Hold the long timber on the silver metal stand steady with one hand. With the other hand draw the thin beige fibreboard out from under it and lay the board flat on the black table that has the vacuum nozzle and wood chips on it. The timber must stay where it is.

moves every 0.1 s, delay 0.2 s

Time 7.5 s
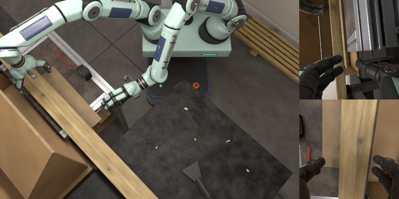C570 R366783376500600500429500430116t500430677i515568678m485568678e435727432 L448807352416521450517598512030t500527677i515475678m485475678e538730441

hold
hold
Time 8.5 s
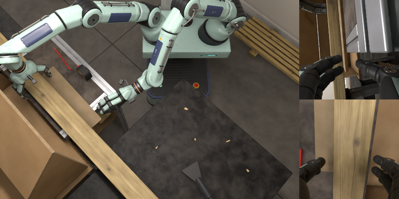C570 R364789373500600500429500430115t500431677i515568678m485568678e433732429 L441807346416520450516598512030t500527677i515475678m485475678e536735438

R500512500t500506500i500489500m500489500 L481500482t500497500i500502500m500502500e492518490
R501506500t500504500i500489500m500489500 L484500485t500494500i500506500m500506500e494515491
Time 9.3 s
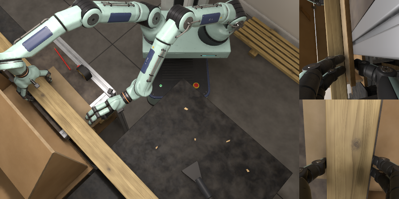C570 R364798372500600500429500430090t500443677i515555678m485555678e433731429 L429807335416520450516598512012t500518677i515483678m485483679e531745431

Lt500497499i500501499
Lt500489495i500509496m500510496
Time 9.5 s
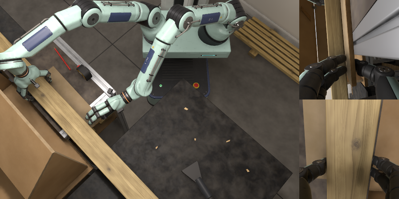C570 R364798372500600500429500430089t500443677i515554678m485554678e433731429 L429806335416520450516598512007t500515677i515485679m485485679e531745431

Lt500480489i500518492m500520492
R501498501 Lt500472484i500525488m500526488
R501496501
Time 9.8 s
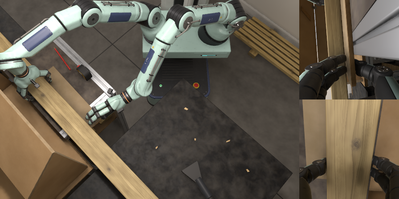C570 R364798372500600500429500430089t500443677i515554678m485554678e433731429 L429807335416520450516598512004t500512676i515487678m485486678e531745431

R501494501
R501493501
R501492501
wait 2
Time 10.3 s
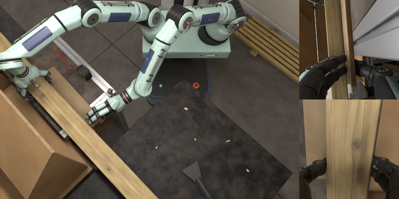C570 R364797372500600500429500430089t500443677i515554678m485554678e433731429 L429807335416520450516598512003t500512676i515487678m485486678e531745431

Le503499496
R501493501 Le508496491
Le512495487
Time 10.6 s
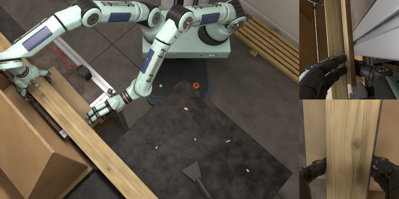C570 R364797372500600500429500430088t500443677i515554678m485554678e433731429 L429807335416520450516598512003t500512676i515487678m485486678e531745431

Le514495485
Le514496485
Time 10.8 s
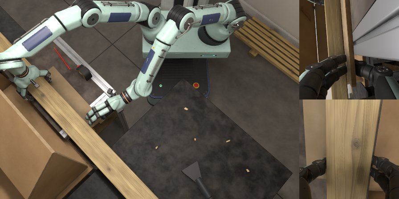C570 R364797372500600500429500430088t500443677i515554678m485554678e433731429 L429807335416520450516598512003t500512676i515487678m485486678e534744428

Le514496485
Le514497485
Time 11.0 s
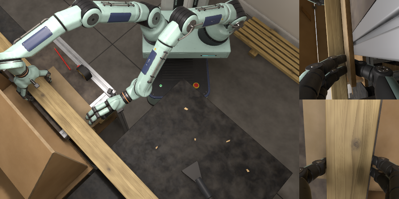C570 R364797372500600500429500430088t500443677i515554678m485554678e433731429 L429807335416519450516598512003t500512676i515487678m485486678e537743425

Le513498485
R501492501 L504500501501499500500
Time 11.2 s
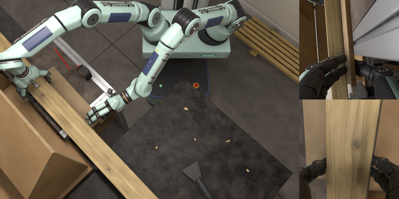C570 R364797372500600500429500430088t500443677i515554678m485554678e433731429 L429807335416519450516598512003t500512676i515487678m485486678e539743422

L508500502502498501500
R501491502 L514500503502495503500
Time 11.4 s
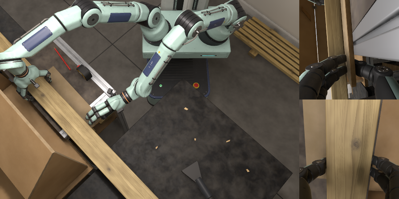C570 R364797372500600500429500430088t500443677i515554678m485554678e433731429 L429807335416519450515598512003t500512676i515487678m485486678e541742420

R502491502 L521500504503493505500
R502491502 L526500505504490506500
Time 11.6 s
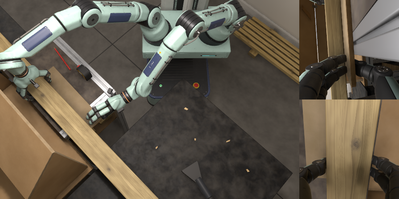C570 R364797372500600500429500430088t500443677i515554678m485554678e433731429 L430807335417519448514598514003t500512676i515487678m485486678e541741421

L531500505505488507500
L532500506504487508500
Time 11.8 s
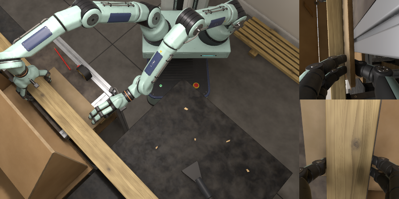C570 R364797372500600500429500430088t500443677i515554678m485554678e433731429 L435807336419517444509598516003t500512676i515488678m485485678e541738424

L533500508504487509500i500521490m500526488
L531499512502486509500
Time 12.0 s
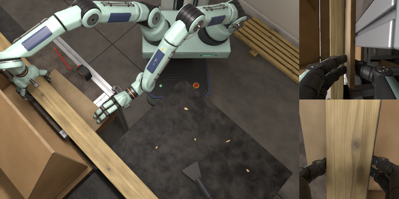C570 R364797372500600500429500430088t500443677i515554678m485554678e433731429 L441807337423514438502598520003t500512676i515489677m485485679e541736427

L528499518499485507500
L525499523496485506500
